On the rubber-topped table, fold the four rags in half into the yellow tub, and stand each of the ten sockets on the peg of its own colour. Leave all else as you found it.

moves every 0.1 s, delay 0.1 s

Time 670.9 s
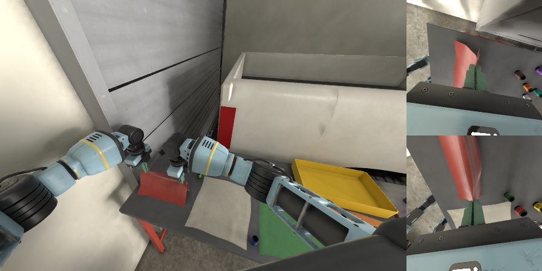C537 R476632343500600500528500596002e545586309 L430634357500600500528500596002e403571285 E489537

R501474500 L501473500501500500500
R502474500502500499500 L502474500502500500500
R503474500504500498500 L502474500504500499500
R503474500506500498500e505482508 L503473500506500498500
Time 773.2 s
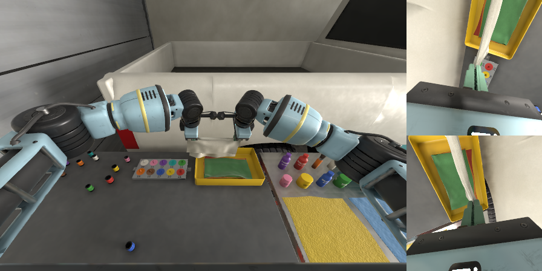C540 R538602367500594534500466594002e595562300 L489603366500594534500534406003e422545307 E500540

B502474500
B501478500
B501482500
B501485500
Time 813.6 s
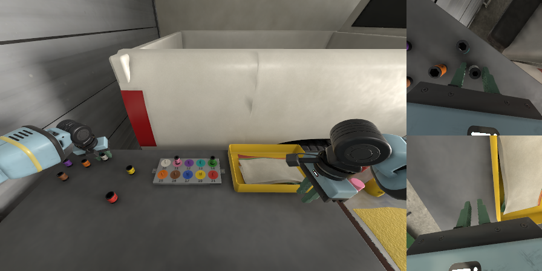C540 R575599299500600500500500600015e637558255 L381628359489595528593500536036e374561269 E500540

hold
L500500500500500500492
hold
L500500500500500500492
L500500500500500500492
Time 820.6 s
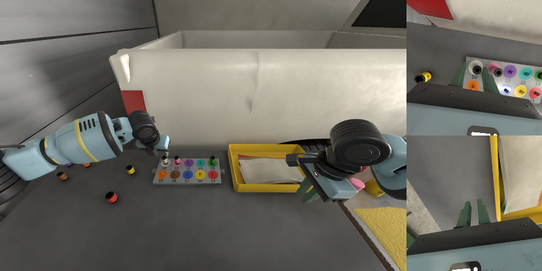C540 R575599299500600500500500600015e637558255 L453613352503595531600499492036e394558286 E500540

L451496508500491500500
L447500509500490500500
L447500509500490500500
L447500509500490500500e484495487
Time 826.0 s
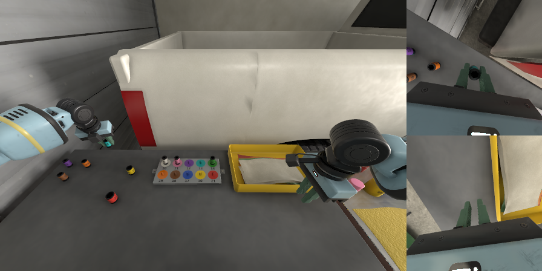C540 R575600299500600500500500600015e637558255 L391610364491595530596500529023e377554273 E500540

L551499494500508500500
L552500494499508499500
L551500495500508500500
L551500495500509500500e515500513
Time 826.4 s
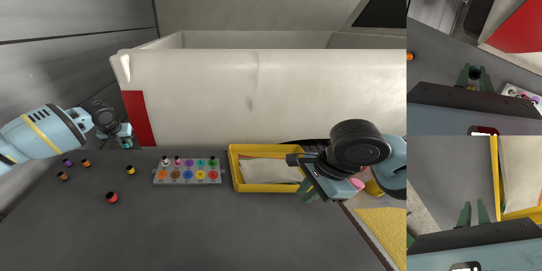C540 R575599299500600500500500600015e637558255 L417609361495595530599500516023e381555277 E500540

L552500494500509500500e516500513
L552499494500508500500e519499515
L551500493500508500500
L551499494500508499500
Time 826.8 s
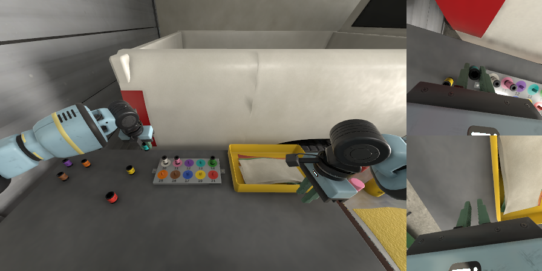C540 R575600299500600500500500600015e637558255 L440609359499595531600500503023e388555283 E500540

L551500494500508499500
L551500494500509500500
L551500494500509500500e529499515
L551500494500508500500e532499515
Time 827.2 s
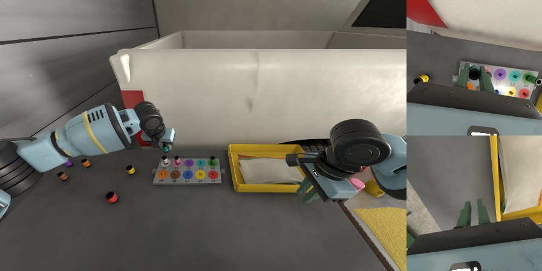C540 R575599299500600500500500600015e637558255 L462610356503595531599500490023e399557290 E500540

L551499494500508500500e533500513
L551500493500508500500e535500512
L551501493500509500500e536500511
L549503494500509500500e535502508
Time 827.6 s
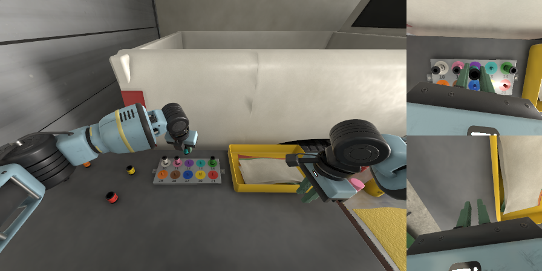C540 R575600299500600500500500600015e637558255 L482610354507595530598500479023e414557296 E500540

L535508496e527504505
L518514498500502499500
L506515499
L501509500
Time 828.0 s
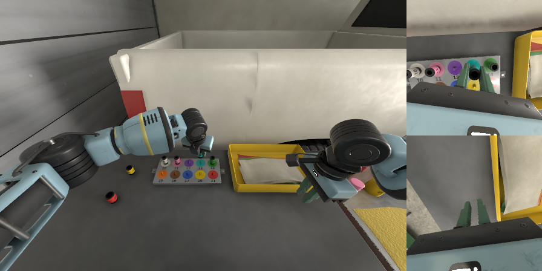C540 R575599299500600500500500600015e637558255 L498614352509595529596499471023e425558298 E500540

L500504500
hold
hold
hold
L500502500
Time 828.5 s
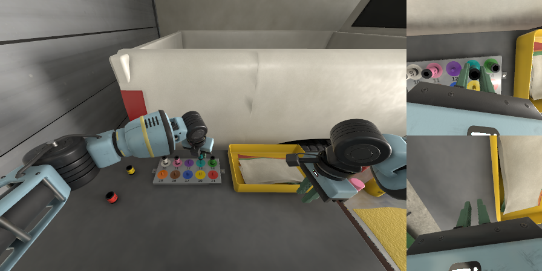C540 R575599299500600500500500600015e637558255 L498616352510595529596499471023e426560298 E500540

L501505499
L501508499
L500510500
L500511500
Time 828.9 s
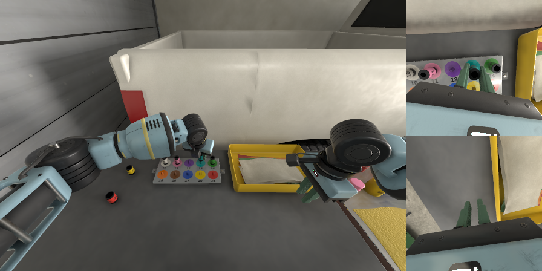C540 R575599299500600500500500600015e637558255 L498618351510595529596499471023e426561298 E500540

L500510500
L500508500
L500507500
L500506500
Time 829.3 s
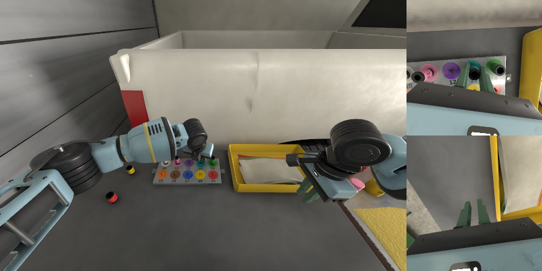C540 R575599299500600500500500600015e637558255 L498623351510595529596499471023e426563297 E500540

L500505500
hold
hold
hold
L500500500500500500514
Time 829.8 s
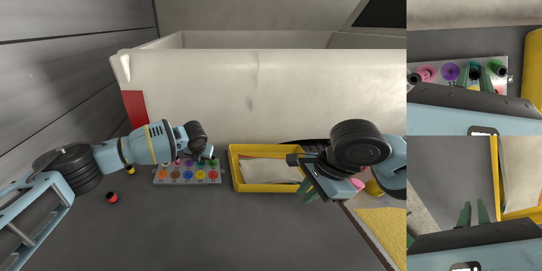C540 R575599299500600500500500600015e637558255 L498624351510595529596499471023e427565297 E500540

hold
hold
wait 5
L500496500
L500491500
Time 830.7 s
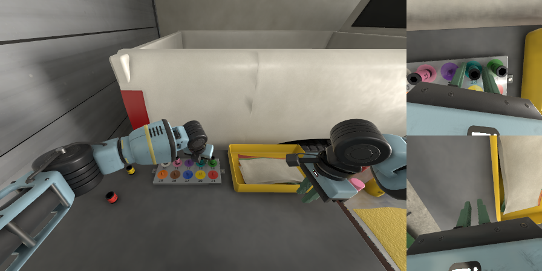C540 R575599299500600500500500600015e637558255 L498624351510595529596499471037e427565297 E500540

L500482500
L498477499
L487476500500498500500e488485501
L475480500500495500500
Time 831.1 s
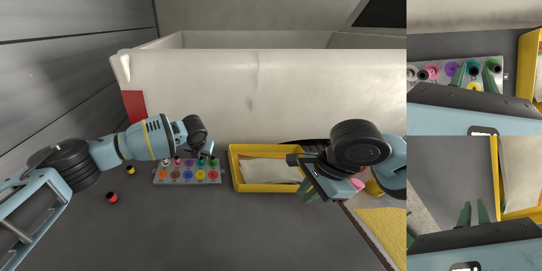C540 R575599299500600500500500600015e637558255 L498619351510595529596499471037e426561298 E500540

L460489500500493500500
L451497500500491500500
L447500501500490500500e461498488
L447500500500491501500e462496486
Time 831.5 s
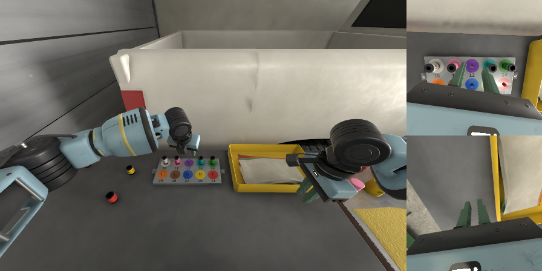C540 R575600299500600500500500600015e637558255 L485612351507595530598499478037e412558295 E500540

L447500500500491501500e464497484
L447500500500490500500e465498482
L447500500500490500500e467499481
L447500500499490500500e469499480
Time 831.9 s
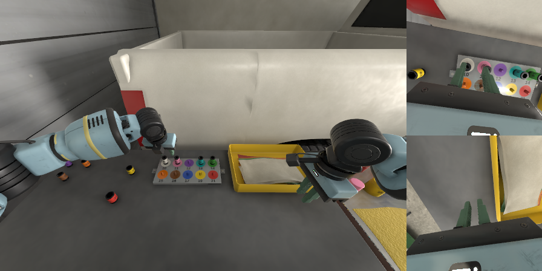C540 R575599299500600500500500600015e637558255 L458612351502595531600500495037e396557288 E500540

L447500500499490500500e471497479
L447500500500491500500e473496479
L447500500500491500500
L447500499500490500500
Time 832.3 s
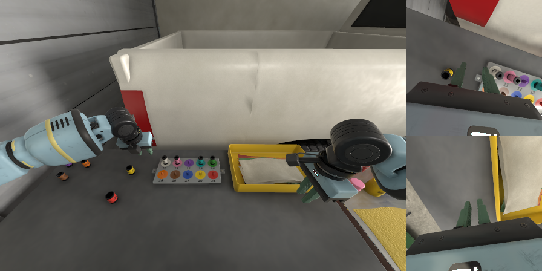C540 R575599299500600500500500600015e637558255 L435612351498595531600499510037e383556279 E500540

L447500499500490500500
L447500500500490500500
L447500500500491501500e485494483
L447500500500491501500
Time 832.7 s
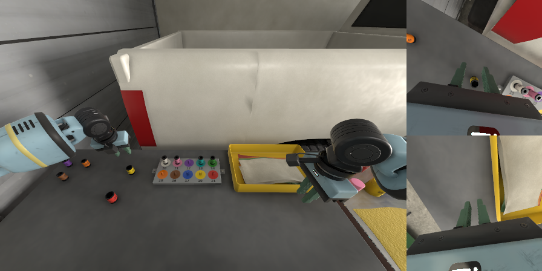C540 R575599299500600500500500600015e637558255 L411612351493595530597499525037e374556270 E500540

L448500499500491500500
L450502499500491500500
L451503500500492500500
L453504500500493500500
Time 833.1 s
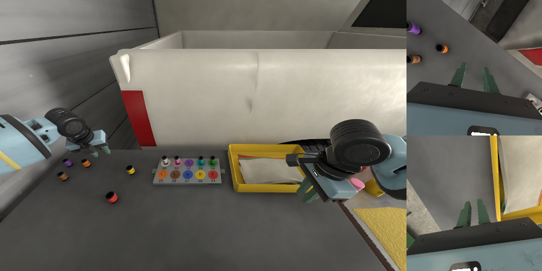C540 R575599299500600500500500600015e637558255 L388612351489595529593500538037e369554263 E500540

L455504499500494500500
L455504499500494500500
L454504500500493500500e498497497
L455504500500493500500
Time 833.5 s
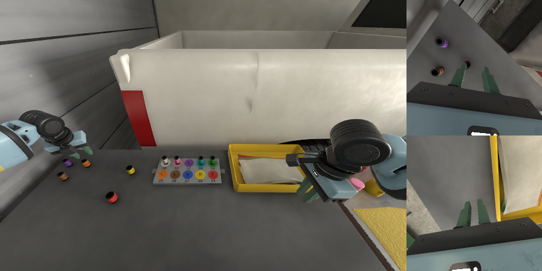C540 R575599299500600500500500600015e637558255 L368614351486595527588499547037e367555259 E500540

L457504500500494500500
L461504499500494500500
L471503500
L482502500500498501500
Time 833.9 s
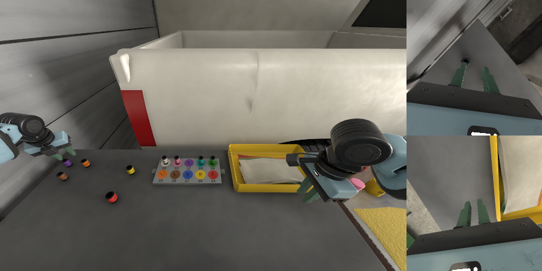C540 R575599299500600500500500600015e637558255 L349615350484595526583499555037e367555260 E500540

L492501500
hold
hold
L499502500
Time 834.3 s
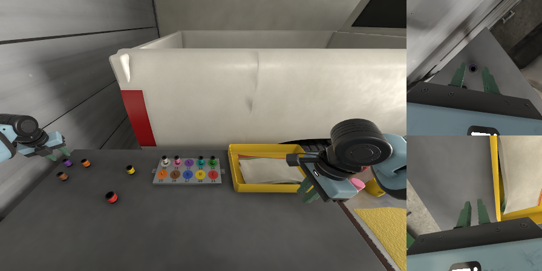C540 R575599299500600500500500600015e637558255 L344616350483595525582500557037e368555261 E500540

L498504499
L498507499
L497509500
L498512500
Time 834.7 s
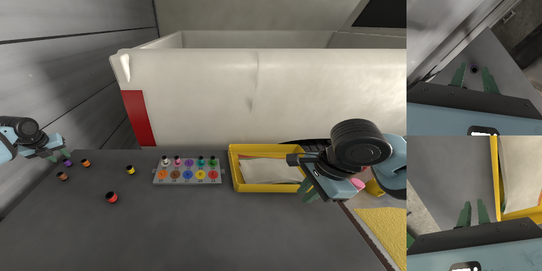C540 R575599299500600500500500600015e637558255 L343618350483595525582500557037e368556261 E500540

L499515500
L500517500
L500516500
L500512500
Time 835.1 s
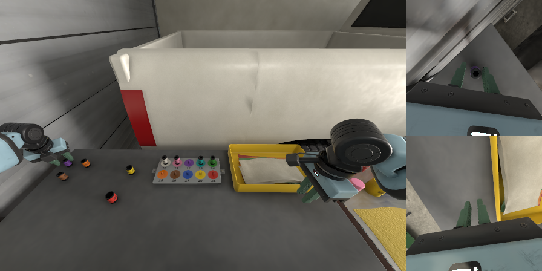C540 R575599299500600500500500600015e637558255 L342625350483595525582500557037e369558262 E500540

L500507500
L500504500
hold
hold
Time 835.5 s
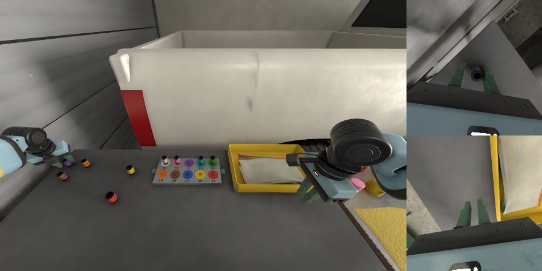C540 R575599299500600500500500600015e637558255 L342627350482595525582500557037e369560263 E500540

hold
L501500501
L502500501
L503500502
hold
L501500501
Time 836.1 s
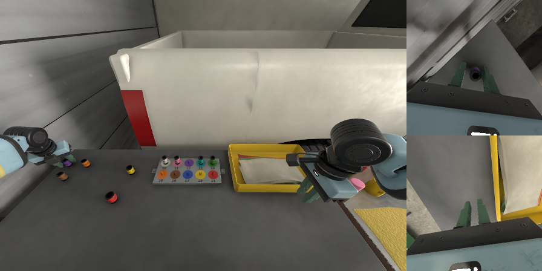C540 R575599299500600500500500600015e637558255 L343628350483595525582500557037e370560263 E500540

hold
hold
L500500500500499500492
hold
L500500500500500500492
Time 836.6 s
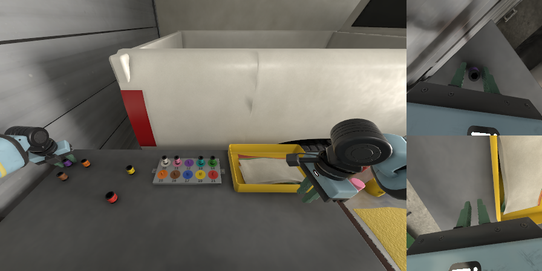C540 R575599299500600500500500600015e637558255 L343628351482595525582500557036e370560263 E500540

hold
L500500500500500500492
hold
hold
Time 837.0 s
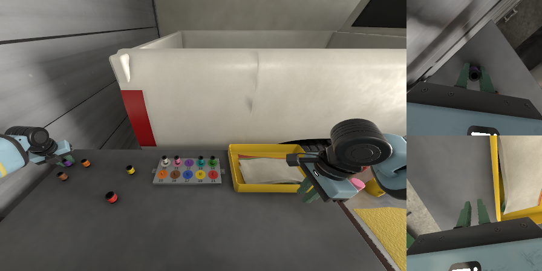C540 R575599299500600500500500600015e637558255 L343628351482595525582500557022e370560263 E500540

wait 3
L500495500
L500489500
L500480500
L501473499e495486496
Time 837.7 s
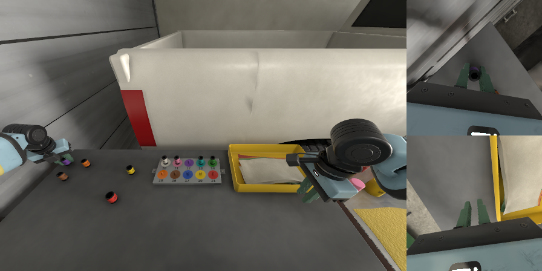C540 R575599299500600500500500600015e637558255 L343624351482595525582500557022e370559263 E500540

L504468499
L509469500500501500500
L526479501500505500500
L542489501500508500500
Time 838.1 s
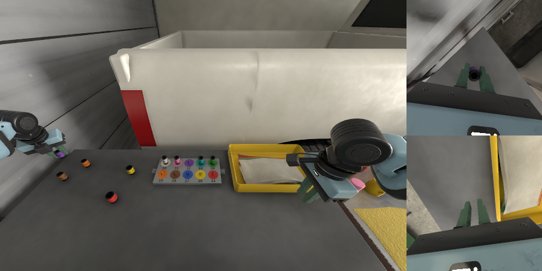C540 R575599299500600500500500600015e637558255 L347611351483595526583500556022e367554261 E500540

L550496501500509500500
L551499500500508500500
L551500500500508500500e502498503
L551499501500509499500e504497507
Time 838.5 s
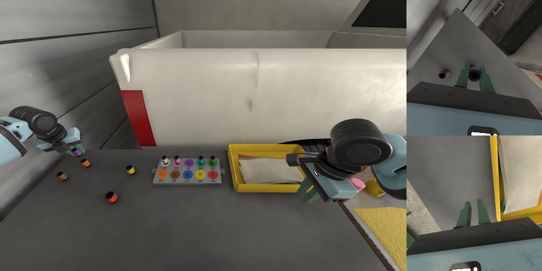C540 R575599299500600500500500600015e637558255 L366610351485595528589500546022e366554259 E500540

L552499502500509499500
L552501501499509500500
L551500500500509500500
L551500500500508500500
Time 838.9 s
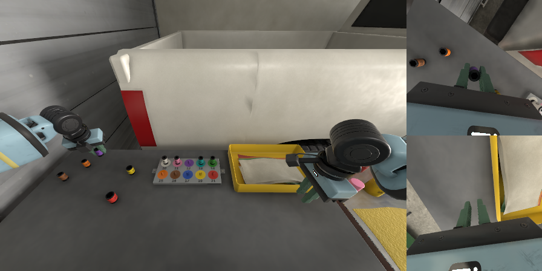C540 R575600299500600500500500600015e637558255 L392610351490595529595500532022e369554263 E500540

L551500501500508500500e513500517
L552500501500509500500e514499518
L552499501500509500500e516501519
L551499500500508500500e518503519
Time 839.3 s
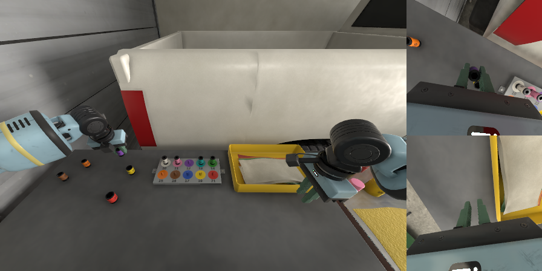C540 R575599299500600500500500600015e637558255 L414610351494595530598500520022e374554270 E500540

L551499501500508499500e520503519
L552500500500509499500e522502520
L552500501500509500500e524501521
L551499501500508500500e527502521
